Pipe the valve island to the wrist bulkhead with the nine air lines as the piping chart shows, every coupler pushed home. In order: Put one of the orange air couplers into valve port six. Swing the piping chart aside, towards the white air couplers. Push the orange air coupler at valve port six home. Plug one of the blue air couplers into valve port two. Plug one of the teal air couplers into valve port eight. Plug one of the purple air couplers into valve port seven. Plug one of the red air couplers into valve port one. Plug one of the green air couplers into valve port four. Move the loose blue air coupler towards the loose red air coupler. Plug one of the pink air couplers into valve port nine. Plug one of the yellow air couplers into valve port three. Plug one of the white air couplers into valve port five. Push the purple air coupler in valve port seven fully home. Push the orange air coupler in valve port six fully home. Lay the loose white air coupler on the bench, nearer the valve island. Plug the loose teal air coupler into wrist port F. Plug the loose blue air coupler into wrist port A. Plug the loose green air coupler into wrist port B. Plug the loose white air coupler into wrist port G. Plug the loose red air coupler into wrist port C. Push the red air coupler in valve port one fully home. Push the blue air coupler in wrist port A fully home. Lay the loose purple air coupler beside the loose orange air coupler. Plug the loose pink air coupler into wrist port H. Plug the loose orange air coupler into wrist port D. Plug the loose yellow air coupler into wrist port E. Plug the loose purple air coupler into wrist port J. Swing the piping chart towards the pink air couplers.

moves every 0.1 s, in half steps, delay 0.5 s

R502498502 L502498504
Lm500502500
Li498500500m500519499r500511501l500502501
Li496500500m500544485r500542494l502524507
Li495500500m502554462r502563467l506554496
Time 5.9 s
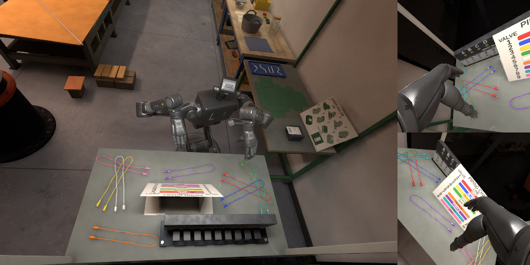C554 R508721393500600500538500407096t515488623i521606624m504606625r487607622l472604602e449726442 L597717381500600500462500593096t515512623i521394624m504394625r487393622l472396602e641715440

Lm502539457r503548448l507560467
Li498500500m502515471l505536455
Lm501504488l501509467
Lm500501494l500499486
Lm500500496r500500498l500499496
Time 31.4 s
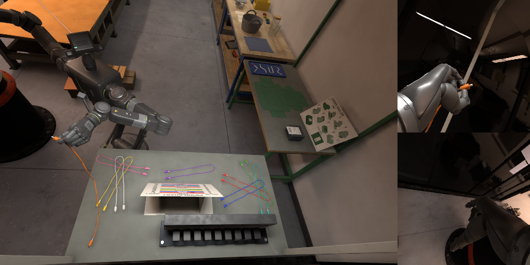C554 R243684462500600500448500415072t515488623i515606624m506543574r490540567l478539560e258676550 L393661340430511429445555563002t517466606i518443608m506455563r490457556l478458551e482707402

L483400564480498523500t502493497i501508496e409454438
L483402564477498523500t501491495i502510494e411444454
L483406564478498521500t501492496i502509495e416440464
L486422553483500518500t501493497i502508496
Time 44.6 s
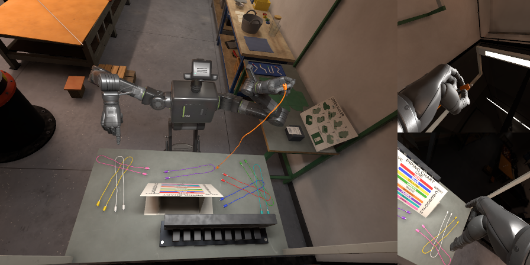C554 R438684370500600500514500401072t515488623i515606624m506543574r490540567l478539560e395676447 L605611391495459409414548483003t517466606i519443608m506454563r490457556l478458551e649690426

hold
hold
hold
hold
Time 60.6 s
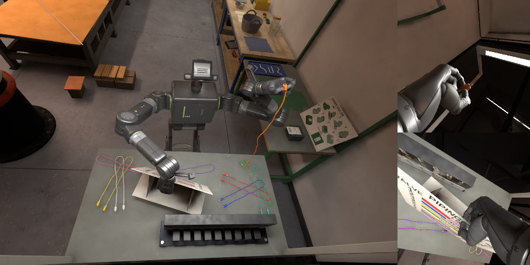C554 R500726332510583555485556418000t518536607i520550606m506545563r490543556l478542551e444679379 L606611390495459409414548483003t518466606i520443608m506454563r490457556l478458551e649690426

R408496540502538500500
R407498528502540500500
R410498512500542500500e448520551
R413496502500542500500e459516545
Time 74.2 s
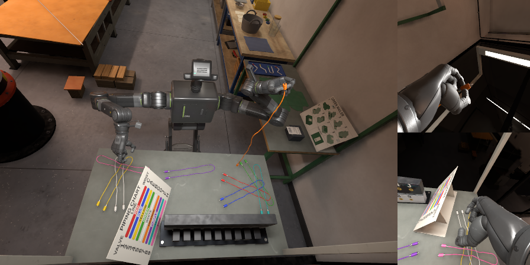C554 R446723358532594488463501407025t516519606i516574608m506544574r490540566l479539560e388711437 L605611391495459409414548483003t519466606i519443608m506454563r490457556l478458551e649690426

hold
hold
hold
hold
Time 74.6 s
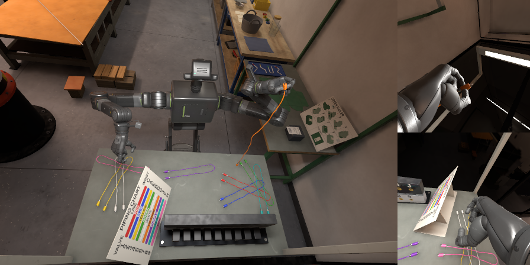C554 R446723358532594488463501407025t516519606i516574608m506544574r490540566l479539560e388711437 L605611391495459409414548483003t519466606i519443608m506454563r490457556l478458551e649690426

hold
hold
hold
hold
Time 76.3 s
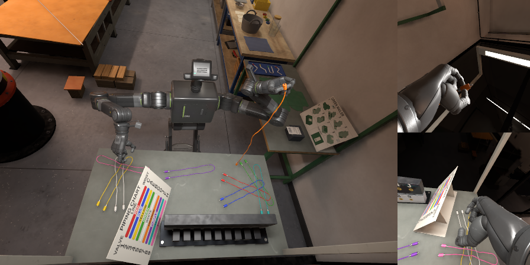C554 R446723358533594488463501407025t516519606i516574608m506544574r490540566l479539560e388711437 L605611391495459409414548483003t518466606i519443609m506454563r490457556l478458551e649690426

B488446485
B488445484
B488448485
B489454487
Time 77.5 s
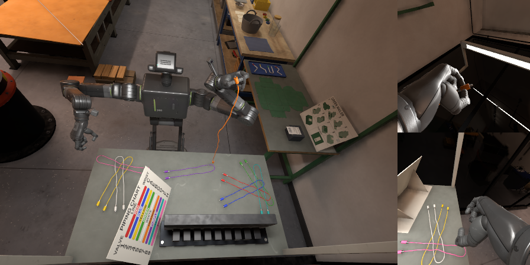C554 R393723370532594485455501411025t516519606i516574608m506544574r490540566l479539560e343711454 L554610390487459410413549491003t518466606i519443609m506454563r490457556l478458551e602691421

hold
R502500500
hold
hold
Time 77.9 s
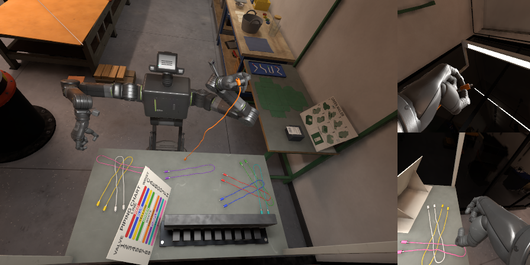C554 R395722370531594485455500411025t516519606i516574608m506544574r490540566l479539560e343711454 L557611389487459409413548491003t518466606i519443609m506454563r490457556l478458551e602690421

hold
hold
hold
hold
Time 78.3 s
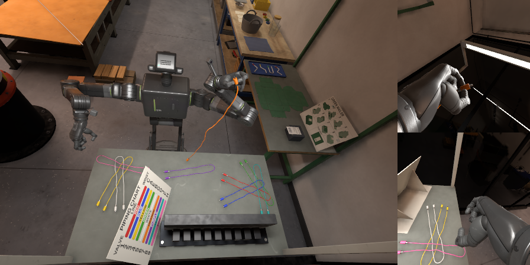C554 R393723370532594485455501411025t516519606i516574608m506544574r490540566l479539560e343711454 L554610389487459410413548491003t518466606i519443609m506454563r490457556l478458551e601690421

hold
hold
hold
Lt502494497i501508495
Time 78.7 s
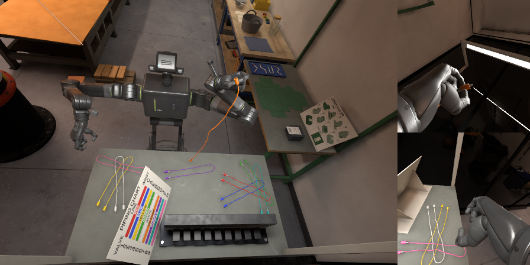C554 R394723370532594485455501411025t516519606i516574608m506544574r490540566l479539560e343711454 L555611389487459410413548491003t518466606i519443609m506454563r490457556l478458551e601690421

hold
hold
hold
hold
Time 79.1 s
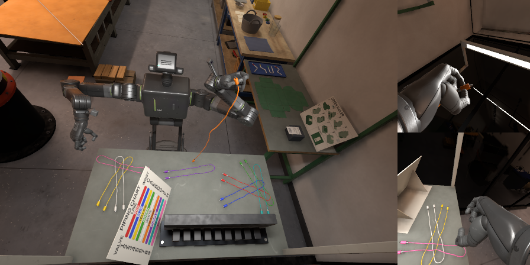C554 R394723370532594485455501411025t516519606i516574608m506544574r490540566l479539560e343711454 L555611389487459410413548491003t518466606i519443609m506454563r490457556l478458551e601690421

hold
hold
L484500499506508494500
L466498500511516491500
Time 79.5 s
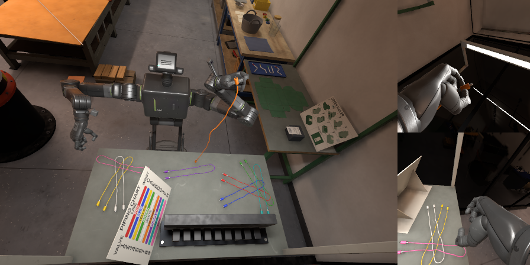C554 R394723370532594485455501411025t516519606i516574608m506544574r490540566l479539560e343711454 L555611389487459410413548491003t519466606i519443608m506454563r490457556l478458551e601690421

L448498501517524487500
L440498499521530485500
L436498499521534485500e484478491
L436498501519536487500e486480491
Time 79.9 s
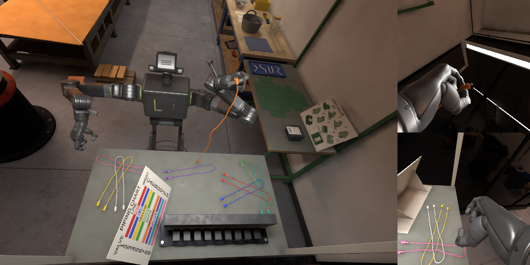C554 R394723370532594485455501411025t516519606i516574608m506544574r490540566l479539560e343711454 L555611389487459410413548491003t519466606i519443608m506454563r490457556l478458551e601690421

L438500501519538489500t500492496i502510494
L440498501518538491500t500493497i502509495
L442500499516540493500
L442498499514540497500t499494497i501508495
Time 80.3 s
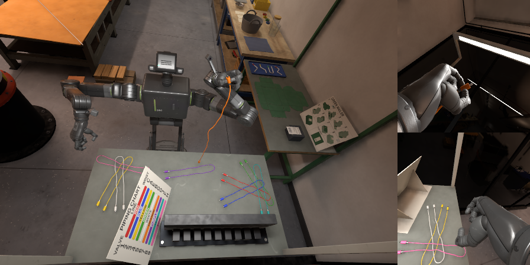C554 R394723370532594485455501411025t516519606i516574608m506544574r490540566l479539560e343711454 L545611389471470409417555508003t519466606i519443608m506454563r490457556l478458551e599687418

L444500497514540499500t500493497i501509495
L442500497514540501500i501508495e477500477
L444500497514540503500i502509495
L446500497514540505500i501508495
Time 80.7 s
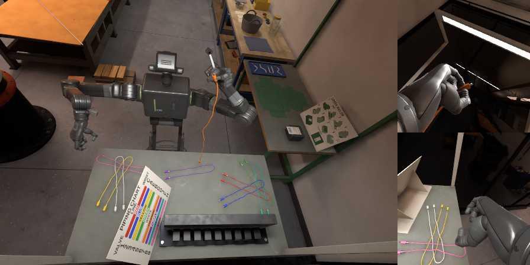C554 R394723370532594485455501411025t516519606i516574608m506544574r490540566l479539560e343711454 L532611390447485416427558535003t519466606i519443608m506454563r490457556l478458551e595684416

L446500499512540507500
L448500499510540507500
L458500498508534506500
L472502499506524506500
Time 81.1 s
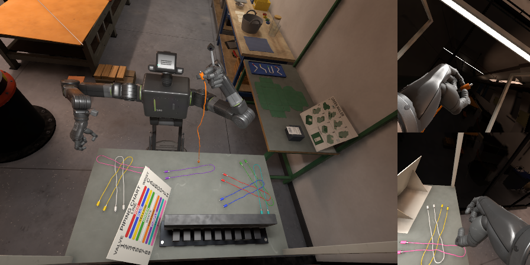C554 R393723370532594485455501411025t516519606i516574608m506544574r490540566l479539560e343711454 L519612391426493433441555559003t518466606i519443608m506454563r490457556l478458551e590683411

L492522500504514504500
L512546501
L530572500504496500500
L542586502510490499500e553556527
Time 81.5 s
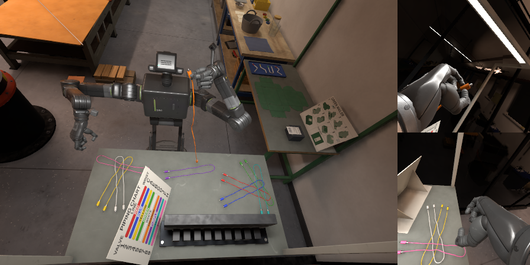C554 R393723370532594485455501411025t516519606i516574608m506544574r490540566l479539560e343711454 L507612391411495455458547577003t518466606i518443608m506454563r490457556l478458551e585685405

L550592503520484497500t500492496i502510494
L554590503526480497500t500490495i502511493
L554584503530476496500t501488494i503513492
L552578503534474496500t501487493i503514491
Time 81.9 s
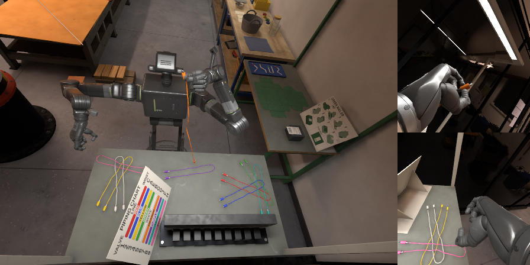C554 R393723370532594485455501411025t516519606i516574608m506544574r490540566l479539560e343711454 L503616392406493465466544583003t518466606i518443608m506454563r490457556l478458551e584690402

L552574503536474496500t501485492i503515490
L552570503536474496500i503516490e534490546
L552568501534476496500e541490560
Re500500500 L552568501536476496500t502485492e543488568
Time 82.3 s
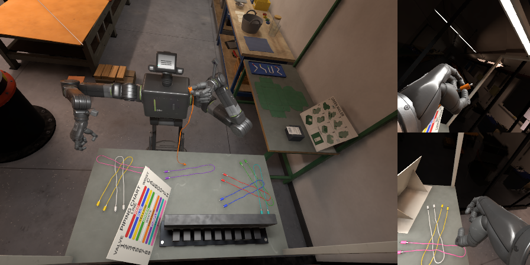C554 R394723370532594485455501411025t516519606i516574608m506544574r490540566l479539560e343711454 L512634392410498456458535584003t518466606i518444608m506454563r490457556l478458551e594700409

L552568501536476496500e542488576
L552570503536476496500e538492576
L554566503536476498500e530492572
L552568501536478498500e525498565
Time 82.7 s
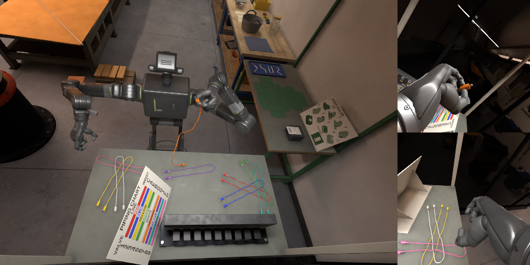C554 R393723370532594485455501411025t516519606i516574608m506544574r490540566l479539560e343711454 L522649392419512442444517581002t517466606i519444608m506454563r490457556l478458551e601700417

L552570499536478498500e521502561
L552570499536478498500
L552574495538476500500
L551582489538476500500
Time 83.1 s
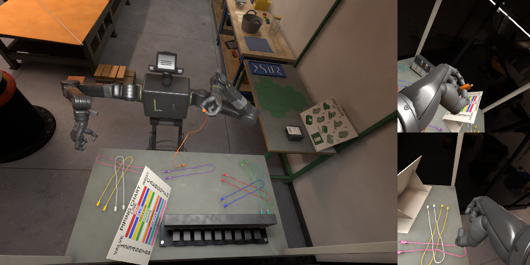C554 R394723370532594485455501411025t516519606i516574608m506544574r490540566l479539560e343711454 L533664392430529435432499573002t517466606i520444608m506454563r490457556l478458551e610698432

L549588479538478500500
L544594470536478500500
L538600458532480502500t502487493i502514491
L529602447528482501500t502485492i502515490
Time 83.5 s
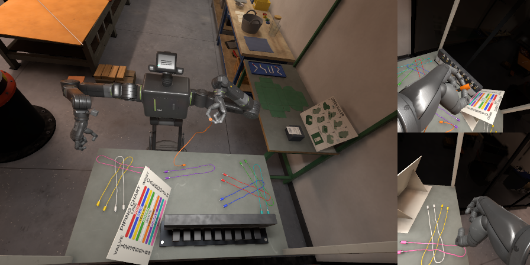C554 R394723370532594485455501411025t516519606i516574608m506544574r490540566l479539560e343711454 L543678393440545434421484560002t517466606i520444608m506454563r490457556l478458551e614699444

L519600435524484501500
L510596428520486501500t503485492
L504596422516488501500
L504594422516490501500
